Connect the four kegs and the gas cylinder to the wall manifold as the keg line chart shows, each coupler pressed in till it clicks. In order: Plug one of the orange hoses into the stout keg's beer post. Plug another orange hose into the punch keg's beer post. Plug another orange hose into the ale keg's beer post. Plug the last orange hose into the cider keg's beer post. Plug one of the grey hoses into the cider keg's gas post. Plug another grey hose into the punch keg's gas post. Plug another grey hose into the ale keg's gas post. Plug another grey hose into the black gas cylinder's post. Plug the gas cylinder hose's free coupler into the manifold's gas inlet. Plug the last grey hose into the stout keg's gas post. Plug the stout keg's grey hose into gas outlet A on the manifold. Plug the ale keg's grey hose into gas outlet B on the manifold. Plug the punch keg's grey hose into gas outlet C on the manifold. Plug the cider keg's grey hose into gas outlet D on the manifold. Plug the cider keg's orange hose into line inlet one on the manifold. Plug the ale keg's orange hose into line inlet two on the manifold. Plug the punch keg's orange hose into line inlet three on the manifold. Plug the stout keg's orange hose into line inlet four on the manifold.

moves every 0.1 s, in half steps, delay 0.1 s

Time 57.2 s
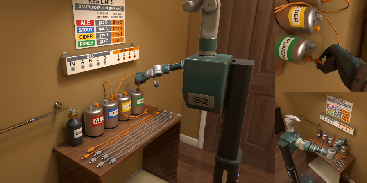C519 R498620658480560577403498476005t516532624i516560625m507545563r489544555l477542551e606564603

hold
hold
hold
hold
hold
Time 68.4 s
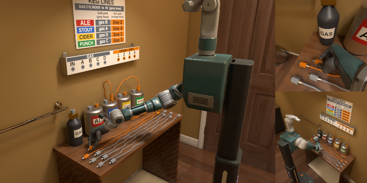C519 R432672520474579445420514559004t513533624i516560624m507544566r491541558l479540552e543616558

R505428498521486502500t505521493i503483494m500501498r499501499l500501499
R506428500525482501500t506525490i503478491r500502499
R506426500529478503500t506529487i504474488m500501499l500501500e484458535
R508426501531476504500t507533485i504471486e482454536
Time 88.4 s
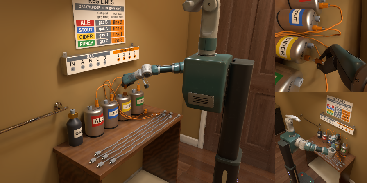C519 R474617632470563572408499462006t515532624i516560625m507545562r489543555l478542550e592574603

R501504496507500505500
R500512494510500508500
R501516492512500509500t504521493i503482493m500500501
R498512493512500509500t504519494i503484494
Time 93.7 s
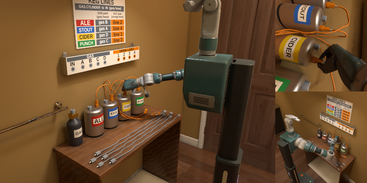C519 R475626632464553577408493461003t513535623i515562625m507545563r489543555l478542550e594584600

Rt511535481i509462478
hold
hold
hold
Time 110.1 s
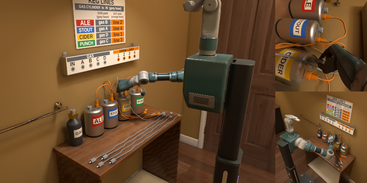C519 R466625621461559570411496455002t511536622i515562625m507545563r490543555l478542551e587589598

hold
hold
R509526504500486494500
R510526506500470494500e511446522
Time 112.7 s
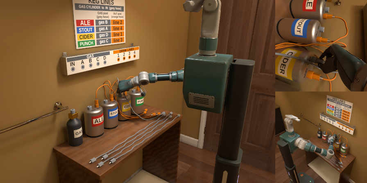C519 R466626621462560571411496455002t512536622i515563625m507545563r490543555l478542551e587588598

R502506501t501499500i500501500
R501498498t501498500i500501500
R500490494t500497500i500501499
R502486490t500497500
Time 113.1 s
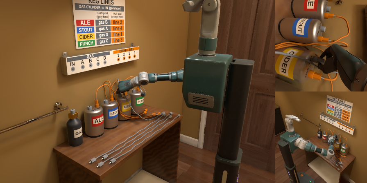C519 R466627622463561570411497455006t512535622i515566626m507545563r490543555l478542551e587588598

R506484485i500501499
R509484478
R514482465497502501500
R517480451493504502500t501497501i500499501m500499504r500499504l500499503
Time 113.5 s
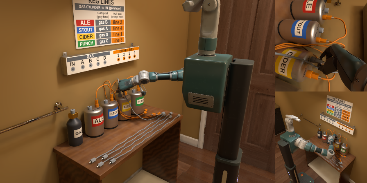C519 R467624620463561571411497455009t512532622i515568625m507545563r490543555l478542551e588587599

R521482435487508499500t502496502m500499506
R522488423481512499500t502497501m499500506r500498507l501498506
R522496412474514500500t502498501m499498504r500499503l501499503
R520502407470516501500m500498504r500500502l500500503
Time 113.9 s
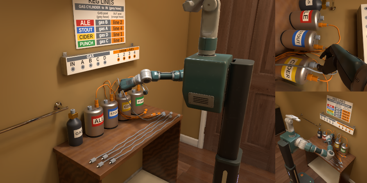C519 R471621608467566567408494461012t513528624i515567626m507544568r490541560l478540554e590589598

R519506404468518500500m500499504r500500502l500500502e489522489
R513510402468520500500t501500500m500500502
R504512403466520499500m500501502r500500502
R496514402466520499500r500500502l501500501
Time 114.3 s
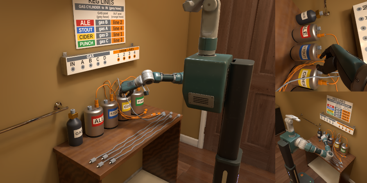C519 R475623588474580554404486475012t514527624i515567626m506542572r490541563l478540558e588594596

R490514401466520499500
R487516402466520499500m500501501
R484516403468520500500r500499501l500499501
R483516403468520500500
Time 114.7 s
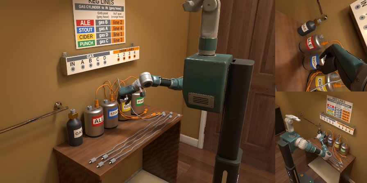C519 R474627568480591536402482493012t515528624i515567626m507543574r490541565l479540559e579604589

R483516403468518500500
R482518405466518499500e458540449
R484518405466520499500e461540446
R484520403466520499500e463542440
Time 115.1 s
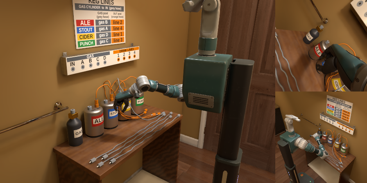C519 R470630548484598515402482511012t515528624i515567626m507543574r490540566l478539560e570614578

R482520405468520500500e468542434
R479522408468520500500e473538431
R475528411467520502500e479536429
R471536415467518502500
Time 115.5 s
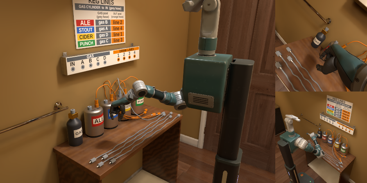C519 R466634528485599493405487528012t515528624i515567626m507543574r490540566l478539560e563622565

R464542421466518499500
R460548426466520499500
R457552429467520502500
R456554433467520502500
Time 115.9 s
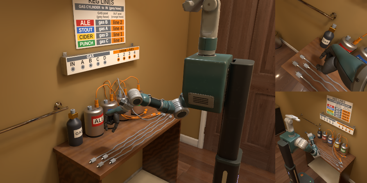C519 R459643511483594472410497543012t515528624i515567626m507543574r490540566l478539560e559629550

R455558439467520502500
R458560449470518501500
R462562461474516500500e491506458
R469558475480514501500
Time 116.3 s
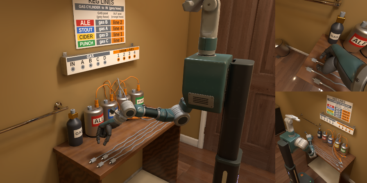C519 R450654498478585453417508555012t515528624i515567626m507543574r490540566l478539560e557632536

R478552489487510501500
R486540499490506503500e494496504
R491526501e490492520
R494514504e490492520
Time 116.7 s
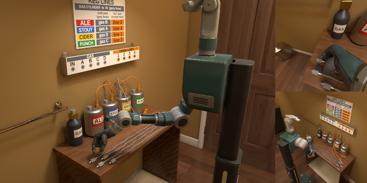C519 R444665494474579445421515559012t515528624i515567626m507543574r490540566l478539560e556632532

R499506502
hold
hold
hold
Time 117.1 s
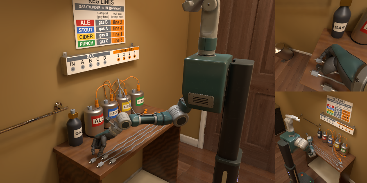C519 R443667494473579445421514559012t515528624i515567626m507543574r490540566l478539560e555631534

hold
hold
R501500498
hold
R501500498
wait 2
R496508500
R490516503
R486528503
R484534502e481492505
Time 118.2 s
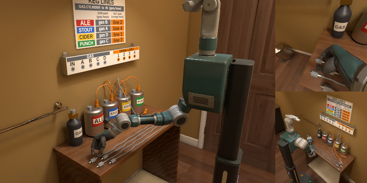C519 R442669495473579445421514559012t515528624i515567626m507543574r490540566l478539560e554631534

R488536502e481488514
R495532502e487492512
R499522502500502500500e495496502
R500514500
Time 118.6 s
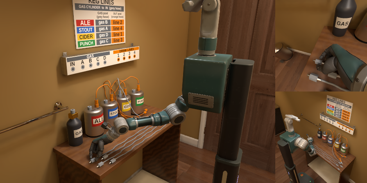C519 R439676496473579445421514559012t515528624i515567626m507543574r490540566l478539560e551629535

R503512499
hold
hold
Rt500504500i500497500
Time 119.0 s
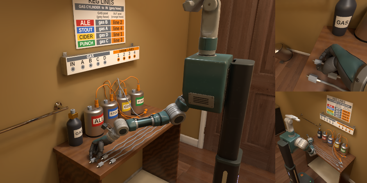C519 R439676496472579445421514560011t515528624i516564625m507543574r490540566l478539560e551629535

hold
Rt500504500i500497500
Rt500499500i500496500
Rt501515496i501487496m500500499r500500499l501500499
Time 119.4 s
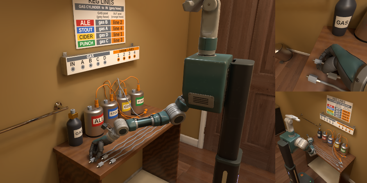C519 R439676496472579445421514560008t515530625i516563625m507543574r490540566l478539560e551629535

Rt503530488i504473488m500500497r500500497l501500497
Rt505541478i507464478
Rt505540479i507465479m500500497r500500497l501500497
Rt505540479i507464479m500500497r500500497l501501497
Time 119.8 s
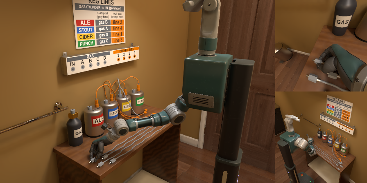C519 R439677496472579445421514560004t516532624i517559624m507543571r490540563l479539557e551629535

Rm500500497
R503506499i507465480m500500497r500500497l500500498
R503502499m500500497r500501497l500500498
R503494497
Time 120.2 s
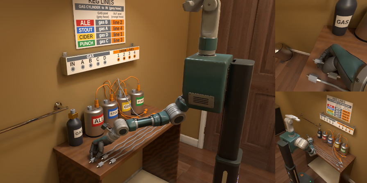C519 R439677496472579445421514560004t516532624i516559624m507544568r490540560l479539554e551629535

R505480498m500500497r500501498l500501498
R505460498501498503500t505537481i506467482m500500497r500501498
R504442500504494506500t505530487i505474488m500500497r500501498l500501498
R502428505506492511500t505523492i503481493m500500497r500501498
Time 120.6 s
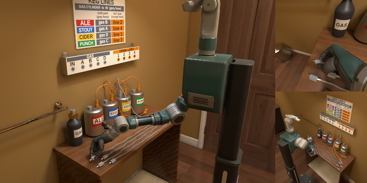C519 R440671496472579445421513559004t513533624i517559624m507544564r490541557l479540552e552630536

R498418510509488516500t506519493i502484494m500501498l500501499e500490539
R498410516511484522500r499501499
R496402520514480525500r499502500l500501500
R495400524516480526500t505522493i504481493m500501501
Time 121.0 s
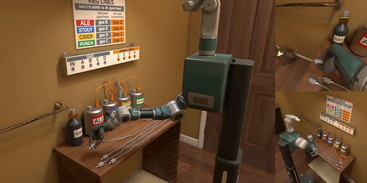C519 R439654499467579448415499552005t514532624i516560625m507545562r490542555l478541550e552628543

R496398526518482526500t504519494i503483494
R497400529519482527500e495472561
R500402532521482528500e497466563
R500404537522484526500e497464561
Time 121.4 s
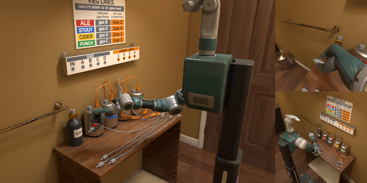C519 R438633505459578453411476539006t515532624i516560625m507545563r490543556l478542551e552624554

R502404539522486526500e499462558
R502404539524488527500e497460557
R503404540526490526500
R505408541527490524500
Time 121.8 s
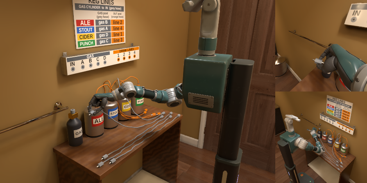C519 R438614514448577462414454525006t516532624i516560625m507545563r490543556l478542551e552616566

R506412543528492522500
R513424548531494521500
R522438554532494517500
R533456563532496513500
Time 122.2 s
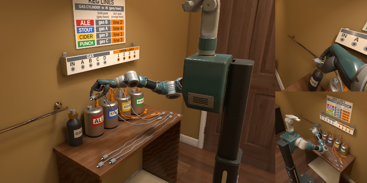C519 R440597525438575476422438509006t516532624i516560625m507545563r490543556l478542551e553607577

R543472571533498509500e553450562
R550486576535500505500e564450560
R553494579535500503500e572450557
R554498580536502501500t501520493e575452549
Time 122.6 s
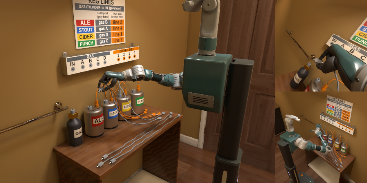C519 R448592541434575493426434492006t516532624i516560625m507545563r490543556l478542551e563597589

R556498580537502500500
R556498580536504497500
R556500580536504495500
R556500580535504492500
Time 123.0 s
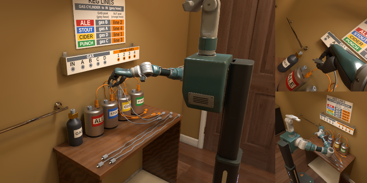C519 R460591559434574513425438478006t515532624i516560625m507545563r490543556l478542551e579588598

R556500582536506491500
R556500580536506491500t502524491i503479491
R556500580534506490500t502519493i503483493
R556498580533506487500
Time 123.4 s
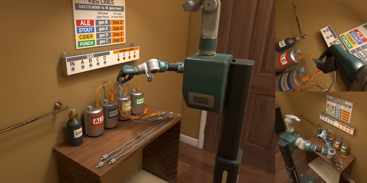C519 R472592577440572535421450466005t515532624i515560625m507545563r490543556l478542551e593577602

R554500582531508487500
R554500582531508487500i503483494
R554502582530508484500t502520493
R549506582526508482500
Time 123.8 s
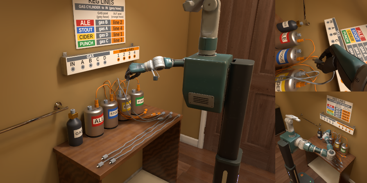C519 R483592596448567553415466461006t515532624i517560625m507545563r490543556l478542551e606568602

R542514583524508484500
R535524585519510484500
R529534585515510484500
R523540584510510485500
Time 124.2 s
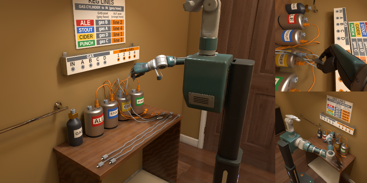C519 R492595614460563566409482462005t515532624i517560625m507545563r490543556l478542551e614563601

R516546584508512484500
R511548582508512486500
R507550580507510488500e481508505
R498550575504508489500
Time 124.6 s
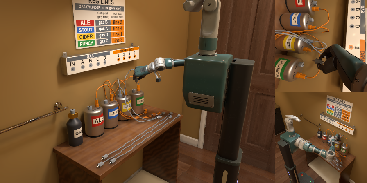C519 R495605632472563572405494468005t514532624i517560625m507545563r490543556l478542551e613564601

R489544565503508493500
R483540549502506494500t505521492i502481492
R480532533
R483522521i502481493
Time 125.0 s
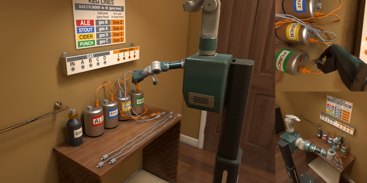C519 R493615646478563574404500473005t514532624i516560625m507545563r490543556l478542551e606567602

R487512510t505520493i503484494
R492504503t504520493
hold
hold
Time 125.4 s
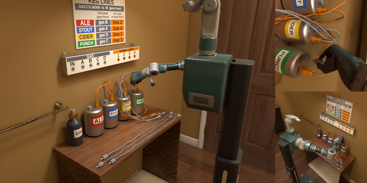C519 R490618648479563575404500473005t515532624i516560625m507545563r490543556l478542551e602569603

R501498496
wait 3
R502498494
hold
hold
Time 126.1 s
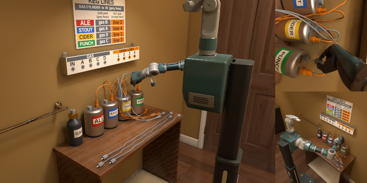C519 R490618648478563575404500473005t515532624i517560625m507545563r490543556l478542551e602569603

hold
R500504496501500503500
R498510495500500504500
R498514495500500506500
R497512497500500506500
